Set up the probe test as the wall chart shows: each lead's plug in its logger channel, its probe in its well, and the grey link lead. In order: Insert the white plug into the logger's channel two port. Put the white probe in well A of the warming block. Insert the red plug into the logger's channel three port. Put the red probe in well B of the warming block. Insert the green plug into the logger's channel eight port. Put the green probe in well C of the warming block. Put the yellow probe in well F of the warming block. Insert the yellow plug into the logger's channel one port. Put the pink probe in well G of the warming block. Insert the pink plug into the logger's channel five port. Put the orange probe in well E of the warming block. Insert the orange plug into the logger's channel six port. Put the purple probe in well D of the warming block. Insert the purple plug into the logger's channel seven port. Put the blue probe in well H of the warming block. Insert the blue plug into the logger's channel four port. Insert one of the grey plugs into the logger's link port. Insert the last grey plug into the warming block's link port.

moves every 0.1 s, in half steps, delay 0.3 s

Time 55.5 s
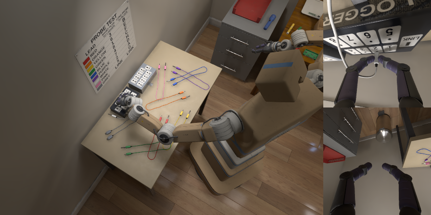C564 R652807505457573553421499438024t500479646i500520647e735744470 L431831427450570551432504427005t500510645i500488646e505794353

L500496498
hold
hold
L502506498
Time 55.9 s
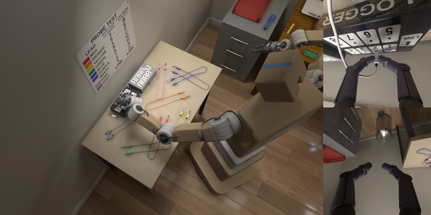C564 R652807505457573553421499438024t500479646i500520647e735745470 L431830427451571551432504427005t500510645i500488646e505794353

L500512500
L502518500t500480489i500532481
L502522498t500477488i500535479
L500524498
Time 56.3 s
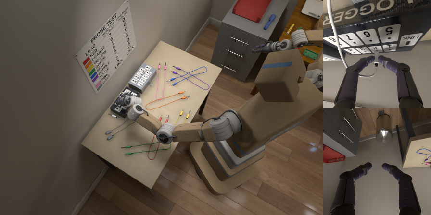C564 R652807505457573553421499438024t500479646i500520647e735744469 L431830427450571551432504427005t500510645i500488646e505794353

hold
hold
L502506498t500478488
L502498496500500498500t500485492i500526486
